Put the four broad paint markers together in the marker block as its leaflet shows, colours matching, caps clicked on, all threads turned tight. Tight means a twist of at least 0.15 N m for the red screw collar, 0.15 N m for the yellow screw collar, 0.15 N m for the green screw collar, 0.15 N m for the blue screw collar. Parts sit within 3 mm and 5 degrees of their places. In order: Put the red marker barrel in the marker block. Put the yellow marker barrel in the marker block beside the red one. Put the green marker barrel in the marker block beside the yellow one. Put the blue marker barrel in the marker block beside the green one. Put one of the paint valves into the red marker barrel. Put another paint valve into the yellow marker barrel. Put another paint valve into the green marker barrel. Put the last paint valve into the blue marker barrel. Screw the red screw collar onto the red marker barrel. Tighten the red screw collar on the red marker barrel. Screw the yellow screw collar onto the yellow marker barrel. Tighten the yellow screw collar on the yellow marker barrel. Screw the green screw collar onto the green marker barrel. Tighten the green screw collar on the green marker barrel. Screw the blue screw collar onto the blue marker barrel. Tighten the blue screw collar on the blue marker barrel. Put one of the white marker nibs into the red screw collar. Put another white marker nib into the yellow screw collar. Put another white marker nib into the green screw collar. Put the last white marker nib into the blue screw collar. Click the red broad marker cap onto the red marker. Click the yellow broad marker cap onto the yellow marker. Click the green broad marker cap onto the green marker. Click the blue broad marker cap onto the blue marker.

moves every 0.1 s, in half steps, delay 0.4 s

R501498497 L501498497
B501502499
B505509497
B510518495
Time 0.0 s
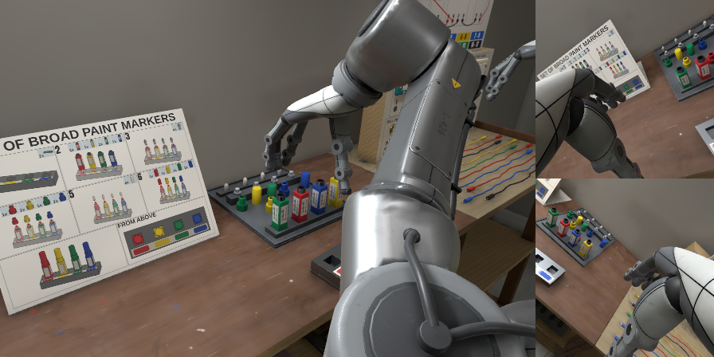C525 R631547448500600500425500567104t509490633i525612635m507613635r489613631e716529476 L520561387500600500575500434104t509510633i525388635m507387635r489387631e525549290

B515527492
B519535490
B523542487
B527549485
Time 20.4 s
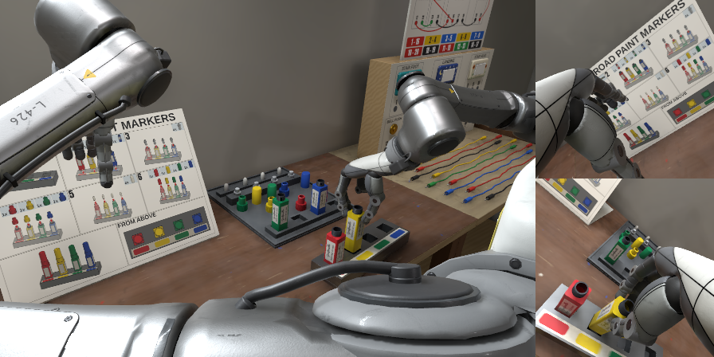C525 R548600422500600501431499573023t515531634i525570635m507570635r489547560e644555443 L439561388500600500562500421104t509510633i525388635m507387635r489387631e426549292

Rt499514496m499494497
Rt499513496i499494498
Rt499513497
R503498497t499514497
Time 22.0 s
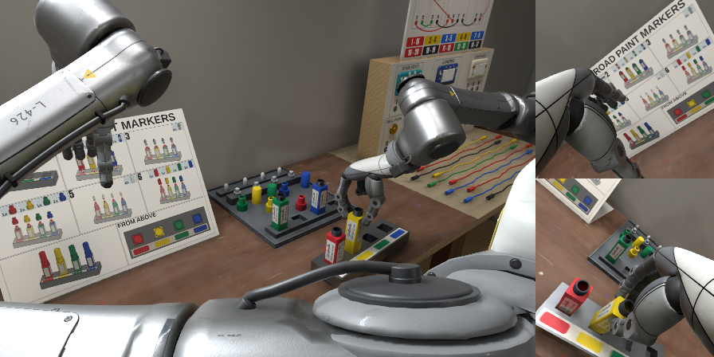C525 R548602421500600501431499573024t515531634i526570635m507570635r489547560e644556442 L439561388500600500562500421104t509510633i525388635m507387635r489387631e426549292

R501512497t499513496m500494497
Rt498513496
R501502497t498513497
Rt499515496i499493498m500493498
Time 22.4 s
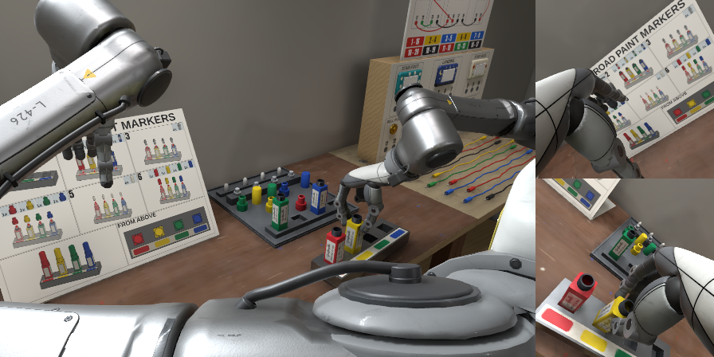C525 R548606421500600501431499573023t515531634i526570635m507570635r489547560e644558442 L439561388500600500562500421104t509510633i525388635m507387635r489387631e426549292

Rt499517495i499492498m500492497
Rt499508498i500496499m500496499
R501500497t500499500i500501500m499500500
Rm500501500
R501500497500498500500t500499500
R501500497500496500500i500501500m500501500
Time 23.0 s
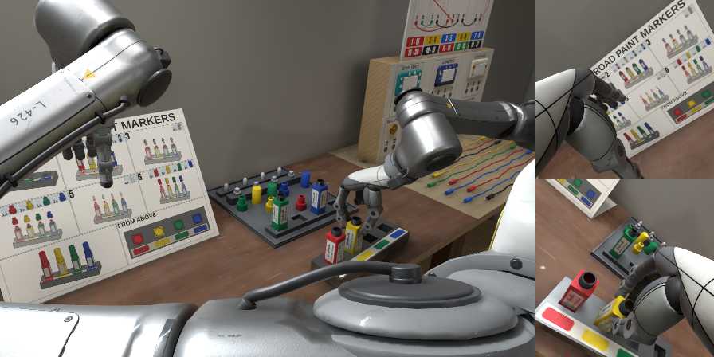C525 R548606421500600501431499573024t515530634i526571635m507571635r489547560e645558442 L439561388500600500562500421104t509510633i525388635m507387635r489387631e426549292

R501498497500496500500t500499500i500501500m500501500
R501498497500496500500t499497500i500504500m500504500
R502498499500496500500i500503500m500503500
R502488499500496500500i500502500
R502466499r500498504
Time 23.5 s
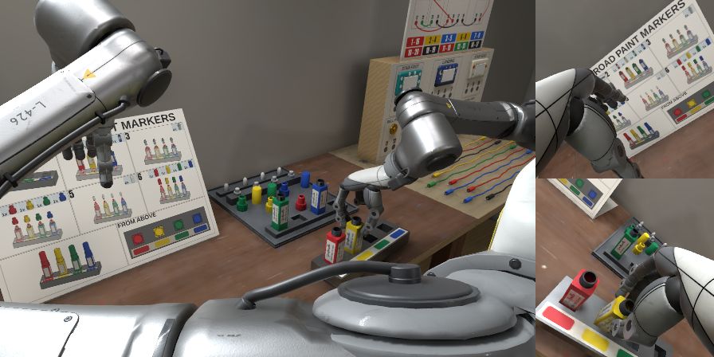C525 R548606421500600501430499571027t515529634i526573635m507572635r489547560e645558442 L439561388500600500562500421104t509510633i525388635m507387635r489387631e426549292

R494444502500500500500t499497500i500503500m500503500r500499505
R482426510500504500500r500499506
R459428523500506500500r500499506
R436444541500508500500r500499505
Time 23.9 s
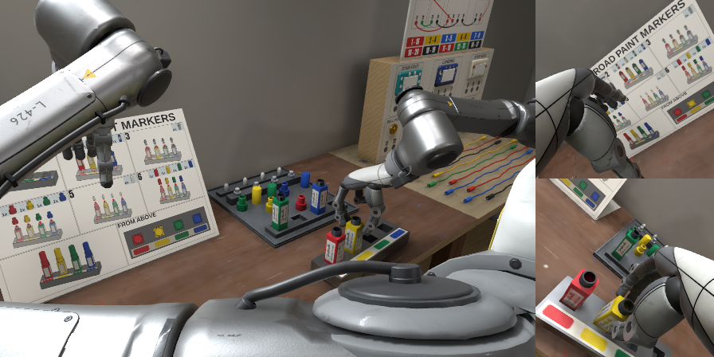C525 R549604421500600501428500570033t515526634i526575635m507575635r489547561e646556442 L439561388500600500562500421104t509510633i525388635m507387635r489387631e426549292

R418468553500508500500t500499500r500498504
R411488558500508500500
R413502557500508500500
R415512556501508502500r500500501e422526504
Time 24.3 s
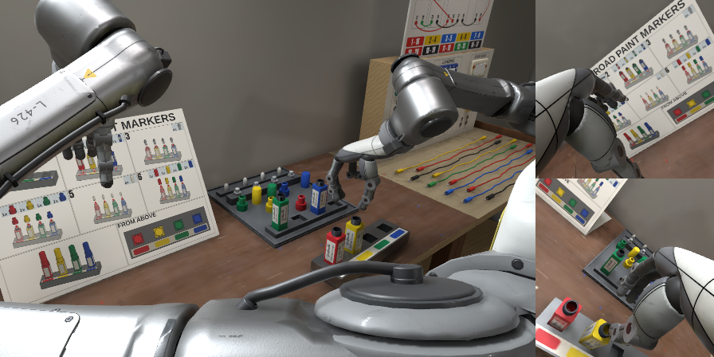C525 R538589428500600500432500573039t514524634i526578635m507578635r489545569e637551445 L439561388500600500562500421104t509510633i525388635m507387635r489387631e426549292

R422518552501508502500
R433524547501508502500
R453528532503506503500
R474530517
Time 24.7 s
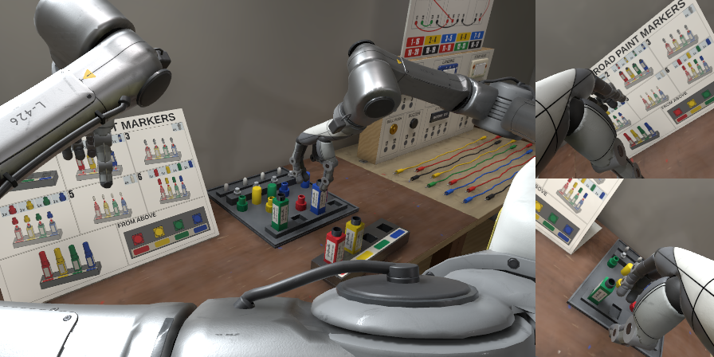C525 R522590439501600499435501576039t514523634i526578635m507578635r489543571e620553447 L438561388500600500562500421104t509510633i525388635m507387635r489387631e426548292

R492524507
hold
hold
hold
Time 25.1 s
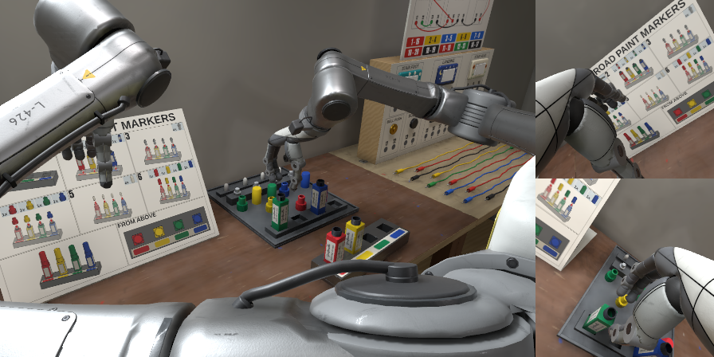C525 R511596446500600499438501579039t514523634i526578635m507578635r489544571e612557447 L438561388500600500562500421104t509510633i525388635m507387635r489387631e426548292

R502516499t500503500i500497500m500498500
R502532499t500505500i500498500
R504542499t500501500i500499500m500499500
R502538499t500502500i500498500m500497500
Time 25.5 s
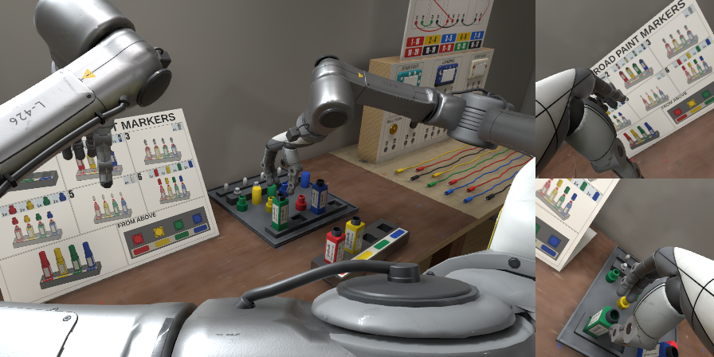C525 R511597446500600500438500579039t514523634i526578635m507578635r489544571e612558447 L438561388500600500562500421104t509510633i525388635m507387635r489387631e426548292

R501530497t501504500i500496500m500495500
R501518497t501504500
R502508499t501504500i500496500m500495500
Rt501504500i500496500m500496500
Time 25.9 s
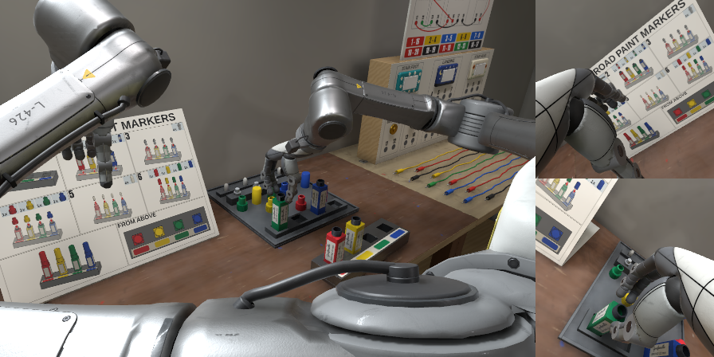C525 R511605446500600500438500579035t514526634i526576635m507576635r489544571e613562446 L438561388500600500562500421104t509510633i525388635m507387635r489387631e426548292

Rt500504499i500499500m500498499
Rt501512497i499496499m499496498r500500497
R501500497t502519494i499493497m499492496
Rt501518495i499492498r500500497
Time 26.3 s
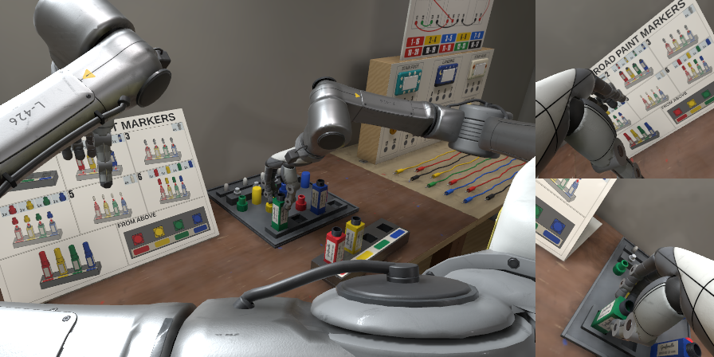C525 R511608446500600500438500579025t515530634i526571635m507571635r489544571e613563446 L438561388500600500562500421104t509510633i525388635m507387635r489387631e426548292

Rt501518495i499490498m500490497r500500497
Rt501518495r500500497
R502496499t501518494r500500497
R504478499t501517495i499491497r500500497
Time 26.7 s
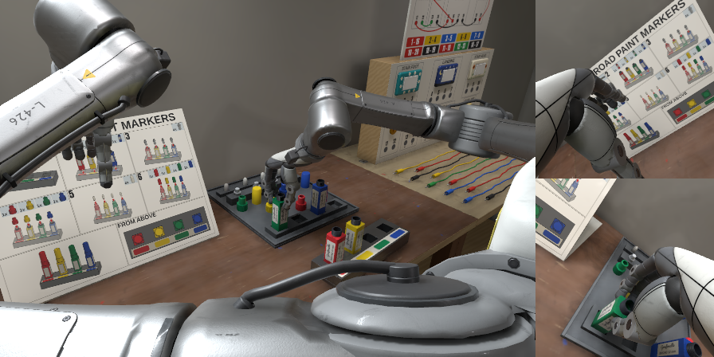C525 R511608446500600500438500579023t516532634i526571635m507571635r489544568e613563446 L438561388500600500562500421104t509510633i525388635m507387635r489387631e426548292

R510458497t501516495i499492497m499492497r500501497e499488503
R534448489t501515496i499493498r500501497
R564452477500498500500t500514496m499493497r500501497
R590458472500496500500t500515496r500501498
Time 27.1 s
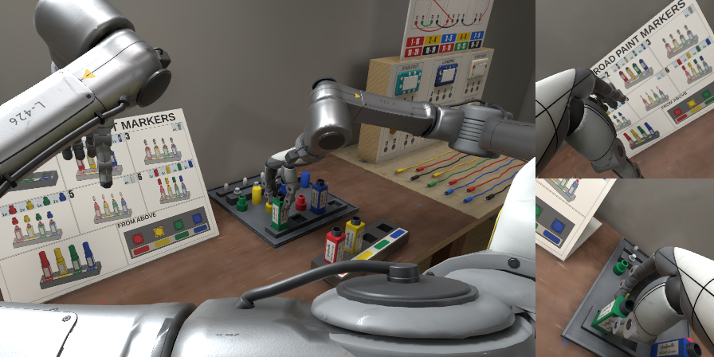C525 R511607446500600500438500579023t515532634i526571635m507571635r489544565e613562446 L438561388500600500562500421104t509510633i525388635m507387635r489387631e426548292

R601468468500494500500t500515496
R605476469497494499500t500514496r499502499
R605482469497494499500t500515496
R603486467t500515496
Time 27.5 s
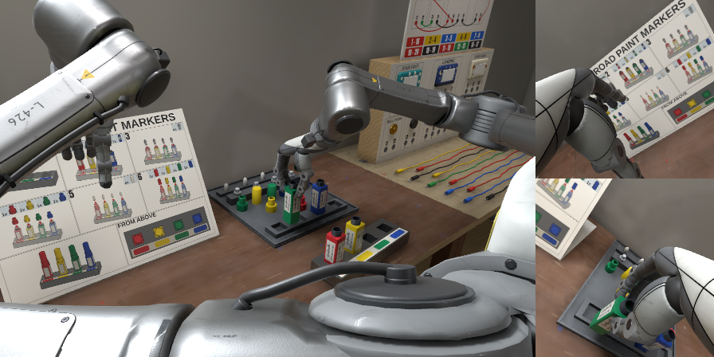C525 R522597443499600501437499578023t515531634i526571635m506571635r489545561e623557447 L438561388500600500562500421104t509510633i525388635m507387635r489387631e426549292

R601492468499496498500t500515496
R590498472499496498500t500515496m500493498
R574504476497496499500t500515496
R547514483t500515496
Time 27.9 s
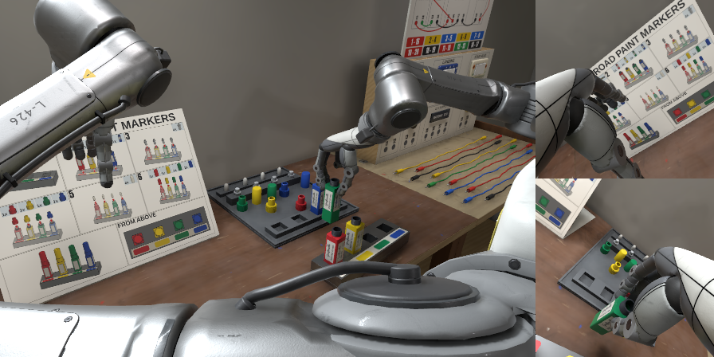C525 R546593436499600501434499575023t515531634i526571635m506571635r488547560e645550443 L439561388500600500562500421104t509510633i525388635m507387635r489387631e426549292

R524522490t500514496
R509516495t500514496
Rt500514496
Rt499514496i499493498
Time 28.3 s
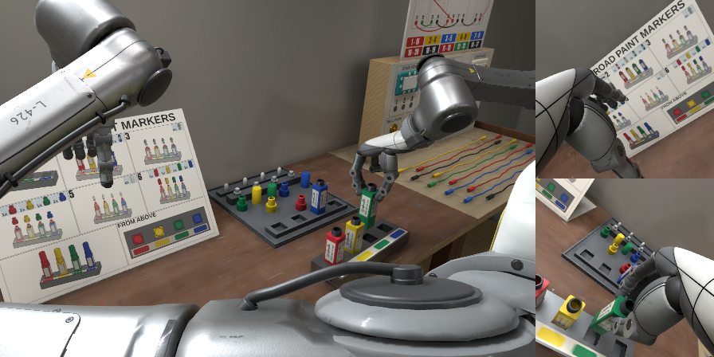C525 R559594432499600500432499574023t515531634i526571635m507571635r488547560e661543436 L439561388500600500562500421104t509510633i525388635m507387635r489387631e426549292

Rt499514496
R499500498t499513496
R497504499502498499500t499514496
R497510499504496499500t499514496
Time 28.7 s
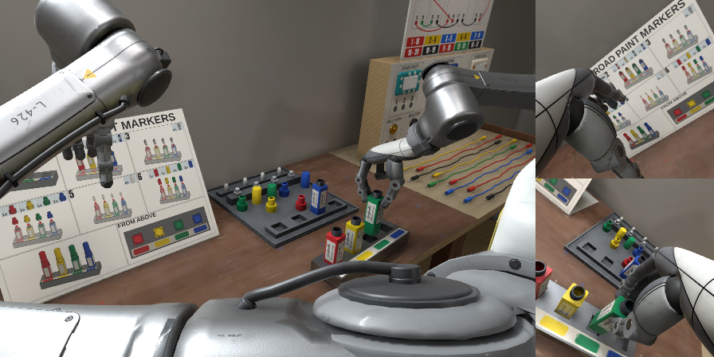C525 R560596432500600499433500574023t515531634i526571635m507571635r488547560e663543435 L439561388500600500562500421104t509510633i525388635m507387635r489387631e426549292

R499514498504498499500t499514496
R499514498t499514496
R501510497t499514496
R501506497t499515496
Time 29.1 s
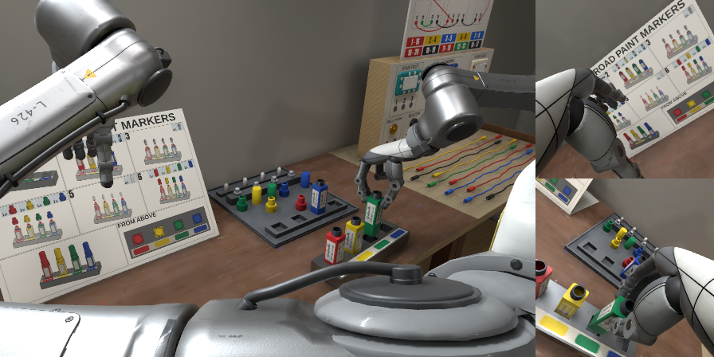C525 R560598432500600501432499573023t515531634i526571635m507571635r488547560e662544435 L439561388500600500562500421104t509510633i525388635m507387635r489387631e426549292

Rt499515496
Rt499514496
Rt499514496
Rt499514496
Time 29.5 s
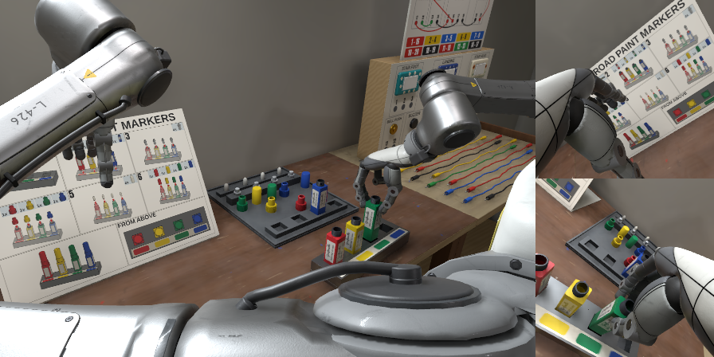C525 R560600432500600501432499573023t515531634i526571635m507571635r488547560e662546435 L439561388500600500562500421104t509510633i525388635m507387635r489387631e426549292

Rt499514496
R502500499t499514496
R502504499t499514496
R501510497t498514496
R499514498t498514496
R499516498t498514496
R501516497t498514496
R501516497t498514496m500493497
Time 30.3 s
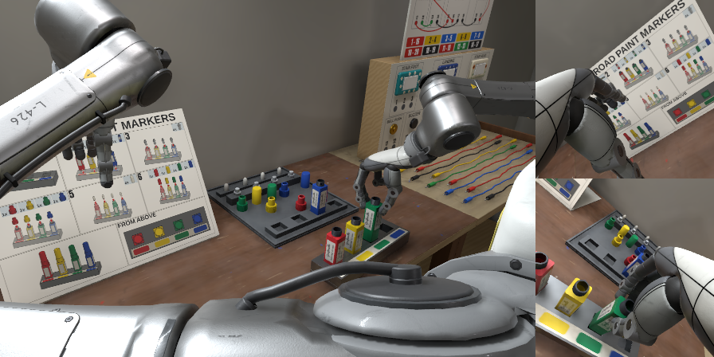C525 R560602432500600502432499573023t515531634i526571635m507571635r488547560e662546435 L439561388500600500562500421104t509510633i525388635m507387635r489387631e426549292

R501516497t498514496
R501510497t498514496
Rt498515496
Rt498515496
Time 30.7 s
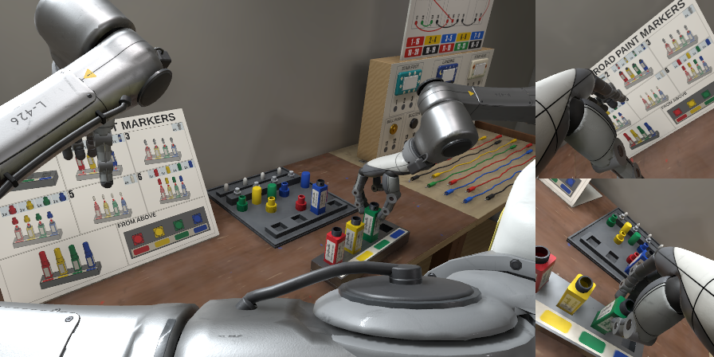C525 R560605432500600501432499573023t515531634i526571635m507571635r488547560e662548435 L439561388500600500562500421104t509510633i525388635m507387635r489387631e426549292

Rt498516495i499493498
Rt498512497i499494499m500494498
Rt499504499i500498499m500498499
Rt500499500i500501500m500501500
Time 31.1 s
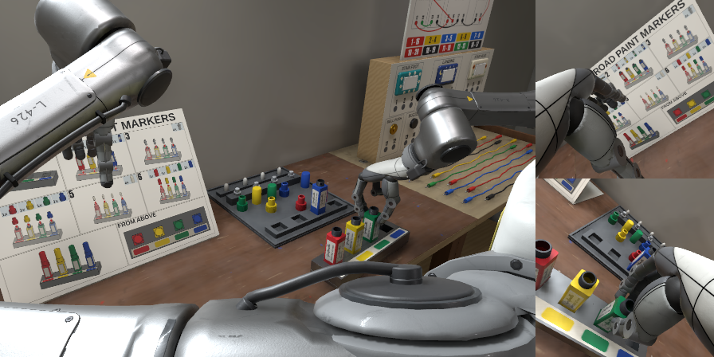C525 R560607432500600502432499573025t515530634i526571635m507571635r488547560e662549435 L439561388500600500562500421104t509510633i525388635m507387635r489387631e426549292

R501498497500498500500
R501498497500496500500t500499500i500501500m500501500
Rt500499500i500501500m500501500
R499498498500496500500t500497500i500503500m500503500
R499498498500496500500t499497500i500503500m500503500
R502496499500496500500r500499501
R501480497r500498505
R499458498t500498500i500501500m500502500r501497507
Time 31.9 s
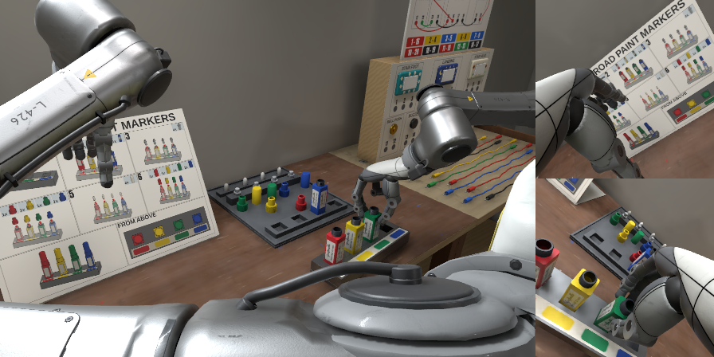C525 R560607432500600501430499572028t515529634i526573635m507573635r488547560e662549435 L439561388500600500562500421104t509510633i525388635m507387635r489387631e426549292

R494436506500502500500t499497500i500503500m500503500r501497507
R487424519500504500500r501499506
R467434542500506500500r500500504
R453454563500508500500t500499500
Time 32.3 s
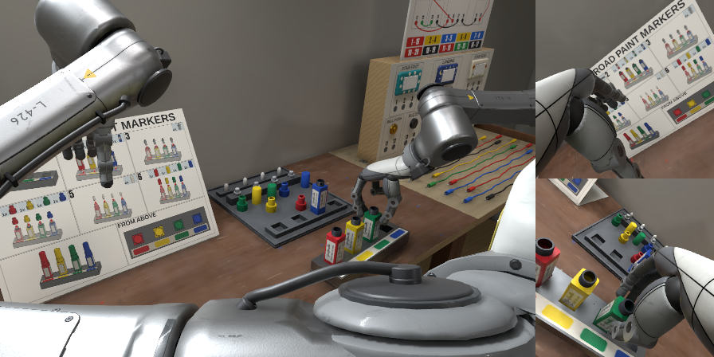C525 R560603432500600501428499570033t515526634i526576635m507576635r489545564e663546435 L439561388500600500562500421104t509510633i525388635m507387635r489387631e426549292

R443478579498508501500
R442494581500508500500r500500501
R441506580500508500500
R444514574501508502500
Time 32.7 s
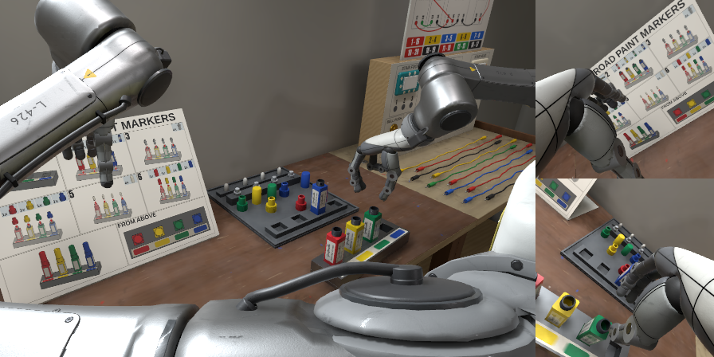C525 R555591438500600501431499572039t514524634i526578635m507578635r489544570e657543438 L439561388500600500562500421104t509510633i525388635m507387635r489387631e426549292

R454520565503508501500
R463524554503508501500
R477528533
R490528514
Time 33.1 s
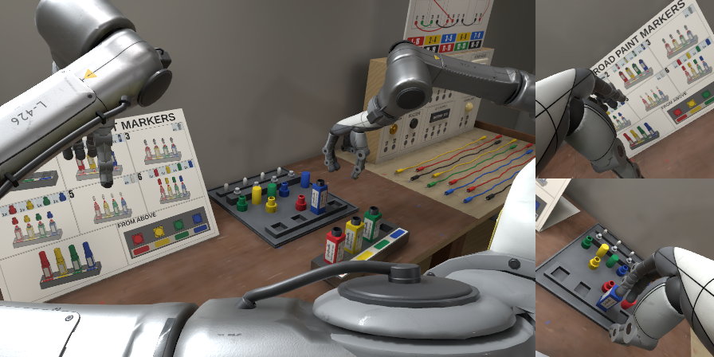C525 R543590455501600499435501576039t514523634i526578635m507578635r489544571e645548443 L439561388500600500562500421104t509510633i525388635m507387635r489387631e426549292

R499518503
hold
hold
hold
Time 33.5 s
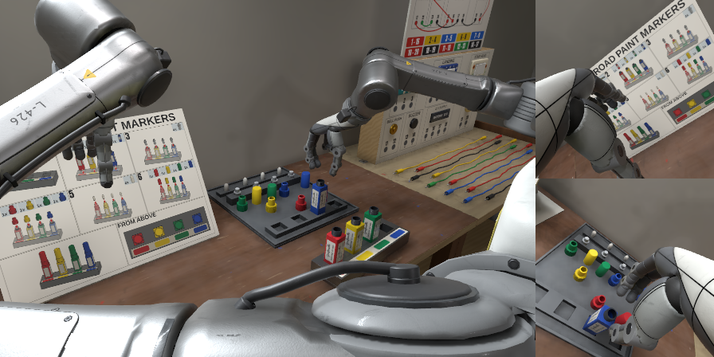C525 R535595465501600499438501579039t514523634i526578635m507578635r489544571e639552444 L438561388500600500562500421104t509510633i525388635m507387635r489387631e426549292

R500514500t500501500i500499500m500499500
R500530500501500502500i499500500e497528497
R502540499t500508499i499497500m500497499r500500498
R501540497t500502500i500498500m500498500r500499500
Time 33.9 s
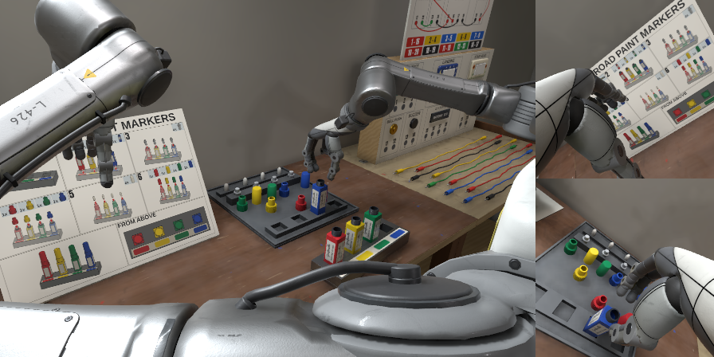C525 R535597465500600500438500579039t514523634i526578635m507578635r489544571e639553444 L439561388500600500562500421104t509510633i525388635m507387635r489387631e426549292

R501530497t501504500i501495500m500496500r500500501
R501518496t500502501r500500501
R501508497i500496500m500496500
Rt500503500i500496500m500496500
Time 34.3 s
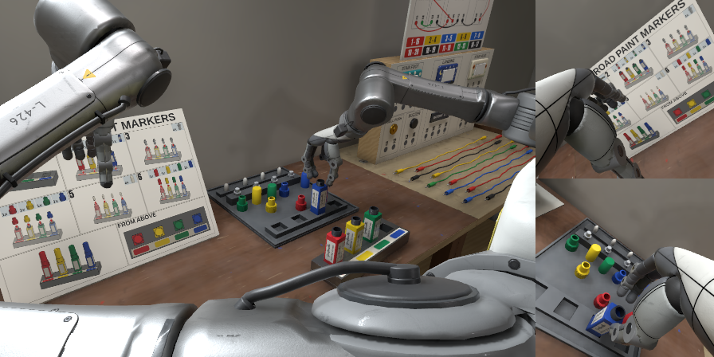C525 R535604466500600500438500579034t515527634i525577635m507576635r489544571e639557443 L439561388500600500562500421104t509510633i525388635m507387635r489387631e426549292

Rt501503500i500496500m500496500
R501500497t501507498i499498499m500498499r500500499
Rt501515496i499496498m499496498r500500497
Rt502520494i499493498m499494497
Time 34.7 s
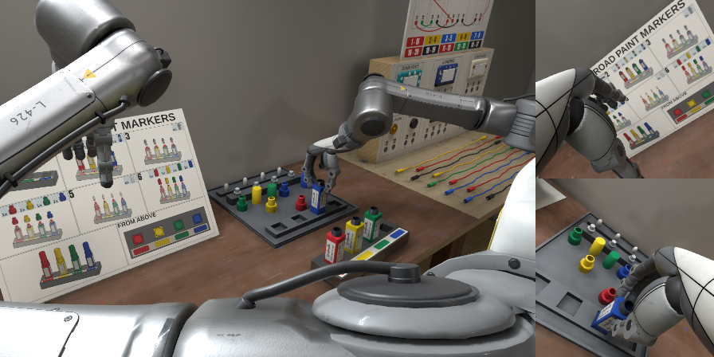C525 R535607465499600500438500579027t515529635i526572635m507572635r489543571e640559443 L439561388500600500562500421104t509510633i525388635m507387635r489387631e426549292

Rt501518495m499492497r500500497
Rt501518495i499490498m500491497r500500497
R499494498t501517495r500500497
R501476497t501517494r500500497
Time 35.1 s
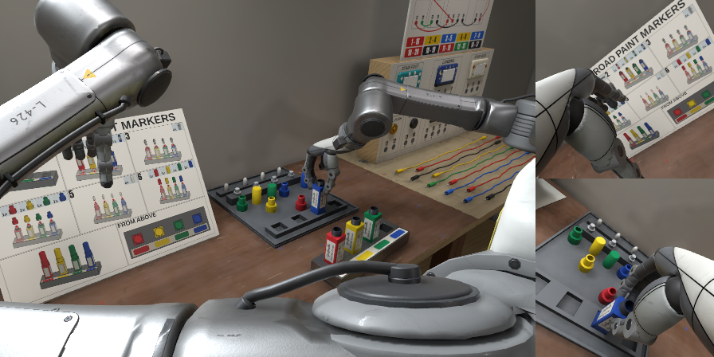C525 R535608465499600500438500579023t516532634i526572635m507572635r489544569e640559443 L439561388500600500562500421104t509510633i525388635m507387635r489387631e426549292

R508456493t501517494r500501497
R534446476500498500500t501517495i499491498m499492497r500501497
R562450457500496500500t501516495r500501497
R584458446500496500500t501517495r500501497
